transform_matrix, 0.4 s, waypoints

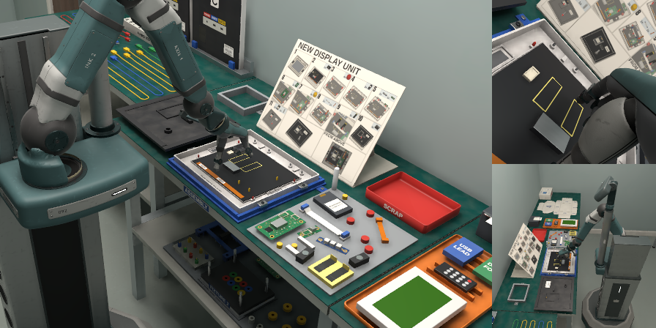R 85 481 50, 7 2 -100, -1 100 2, 71, tips 15 -12 123, 16 105 124, 6 43 78. Base. Camera 1170 -359 900, -66 53 -53, 61 79 4
matrix: -0.997 -0.014 0.070 0.085 -0.012 1.000 0.024 0.481 -0.070 0.023 -0.997 0.050; gripper: 0.071; thumb: 0.015 -0.012 0.123; index: 0.016 0.105 0.124; middle: 0.006 0.043 0.078
base: 0.000 0.000 0.000

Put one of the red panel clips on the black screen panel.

matrix: -0.996 0.070 0.063 0.121 0.071 0.997 0.020 0.485 -0.061 0.024 -0.998 0.058; gripper: 0.052; thumb: 0.016 0.003 0.124; index: 0.015 0.092 0.125; middle: 0.006 0.043 0.074
